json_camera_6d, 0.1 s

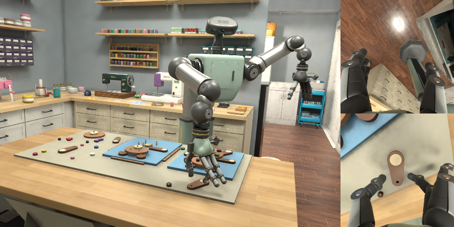R 101 224 1032, -3 98 19, 68 16 -72, 49, tips 0 -35 145, 23 97 134, 0 31 146, -23 102 130. L 726 -96 1622, -4 98 20, -88 6 -48, 126, tips 0 76 145, 23 -74 147, 0 -74 147, -23 -74 147. Base. Camera 1324, 4 -98 -19
{"right": {"position": [0.101, 0.224, 1.032], "rotation": [0.737, -0.102, 0.668, 0.675, 0.162, -0.720], "gripper": 0.049, "thumb": [0.000, -0.035, 0.145], "index": [0.023, 0.097, 0.134], "middle": [0.000, 0.031, 0.146], "ring": [-0.023, 0.102, 0.130]}, "left": {"position": [0.726, -0.096, 1.622], "rotation": [0.478, 0.191, -0.858, -0.878, 0.058, -0.476], "gripper": 0.126, "thumb": [0.000, 0.076, 0.145], "index": [0.023, -0.074, 0.147], "middle": [0.000, -0.074, 0.147], "ring": [-0.023, -0.074, 0.147]}, "base": [0.000, 0.000, 0.000]}

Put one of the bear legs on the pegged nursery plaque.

{"right": {"position": [0.100, 0.227, 1.033], "rotation": [0.737, -0.102, 0.668, 0.675, 0.161, -0.720], "gripper": 0.048, "thumb": [0.000, -0.034, 0.145], "index": [0.023, 0.100, 0.132], "middle": [0.000, 0.032, 0.147], "ring": [-0.023, 0.103, 0.129]}, "left": {"position": [0.726, -0.096, 1.622], "rotation": [0.478, 0.192, -0.857, -0.878, 0.059, -0.476], "gripper": 0.126, "thumb": [0.000, 0.076, 0.145], "index": [0.023, -0.074, 0.147], "middle": [0.000, -0.074, 0.147], "ring": [-0.023, -0.074, 0.147]}, "base": [0.000, 0.000, 0.000]}
